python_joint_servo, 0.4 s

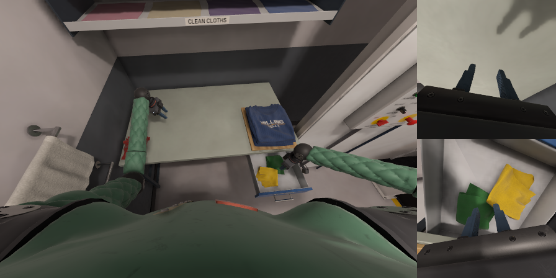R joints 14 75 -60 112 56 -56 6, 448 -488 803, -2 4 -100, -59 81 5, 29. L joints 20 13 1 87 37 -100 -83, 802 304 913, 11 -40 -91, 99 6 9, 45. Torso joints 920. Base. Head 0 58. Camera 130 -4 1664, 52 0 -85, 0 -100 0
right.servo_j([0.247, 1.301, -1.054, 1.962, 0.976, -0.982, 0.110])
right.gripper.move(0.029)
left.servo_j([0.352, 0.228, 0.021, 1.524, 0.640, -1.754, -1.455])
left.gripper.move(0.045)
torso.move(0.920)
base.move(0.000, 0.000, 0.000)
head.move(-0.002, 1.013)

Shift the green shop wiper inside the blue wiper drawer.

right.servo_j([0.272, 1.293, -1.081, 1.911, 0.975, -0.962, -0.194])
right.gripper.move(0.030)
head.move(-0.003, 1.010)
